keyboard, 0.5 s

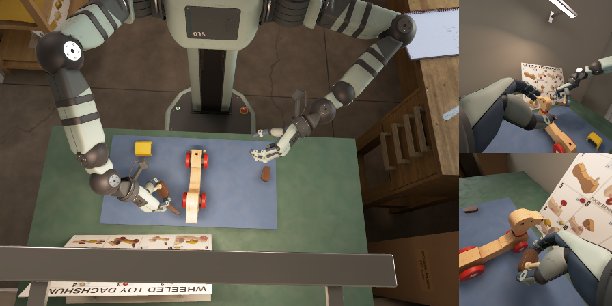R -137 945 199, 32 80 50, 47 32 -82, 45, tips 13 6 105, 20 63 106, 5 64 105, -8 34 49. L 121 824 307, -92 40 5, 13 18 97, 42, tips 13 -12 105, 20 -66 105, 5 -67 105, -8 -34 55. Base. Camera 1065, 6 95 32, 100 -6 0

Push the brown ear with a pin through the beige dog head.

R> d36 r33 w23 i20 e22 l4 x15 ring 0 2 -3 L> a63 r21 s9 i10 q4 j19 x1
